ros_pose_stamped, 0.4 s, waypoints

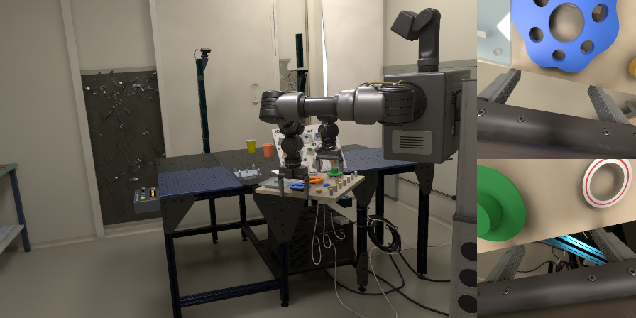R 545 -242 96, 0 -2 -100, 100 9 -1, 101. L 515 127 95, 0 2 -100, -100 -9 0, 102. Base. Camera -315 1398 574, 65 -74 -20, -76 -65 -7
right_pose: {position: {x: 0.5451, y: -0.2416, z: 0.0961}, orientation: {x: 0.676, y: 0.737, z: -0.010, w: 0.006}}
right_gripper: {position: 0.1011}
left_pose: {position: {x: 0.5145, y: 0.1269, z: 0.0950}, orientation: {x: -0.737, y: 0.676, z: 0.009, w: 0.007}}
left_gripper: {position: 0.1015}
base: {forward: 0.0000, left: 0.0000, turn_left: 0.000}

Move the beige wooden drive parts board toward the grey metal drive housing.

right_pose: {position: {x: 0.5431, y: -0.2219, z: 0.1030}, orientation: {x: 0.676, y: 0.736, z: 0.014, w: -0.014}}
right_gripper: {position: 0.1013}
left_pose: {position: {x: 0.5150, y: 0.1059, z: 0.1034}, orientation: {x: -0.739, y: 0.674, z: -0.017, w: -0.011}}
base: {forward: 0.0458, left: 0.0047, turn_left: 0.212}
